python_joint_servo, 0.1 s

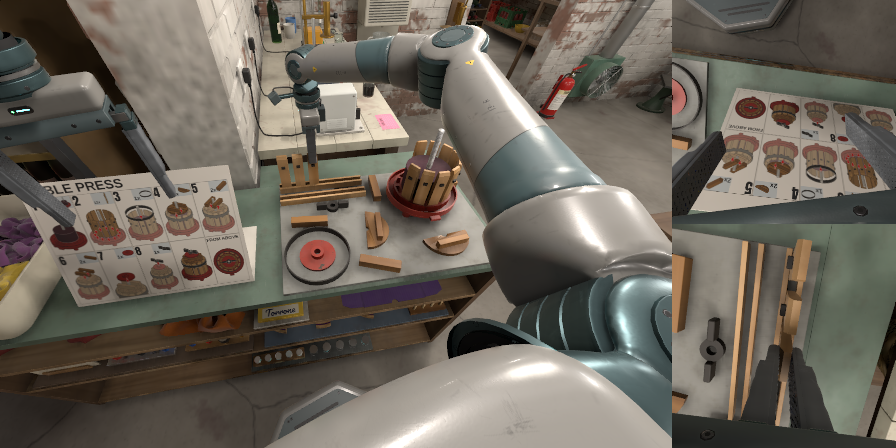R joints 99 28 -111 63 -75 79 -41, 761 -262 137, 0 0 -100, 96 -28 0, 11. L joints 112 35 -88 111 -68 97 -103, 520 144 334, 0 0 -100, 0 100 0, 128. Torso joints 668. Base. Camera 126 -34 609, 58 -28 -76, -44 -90 0
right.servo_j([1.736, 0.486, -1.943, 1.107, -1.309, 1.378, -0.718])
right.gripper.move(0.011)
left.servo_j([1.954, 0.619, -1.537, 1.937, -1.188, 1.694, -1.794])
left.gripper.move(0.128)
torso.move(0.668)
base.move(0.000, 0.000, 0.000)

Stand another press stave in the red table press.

right.servo_j([1.752, 0.487, -1.938, 1.107, -1.301, 1.398, -0.711])
right.gripper.move(0.000)
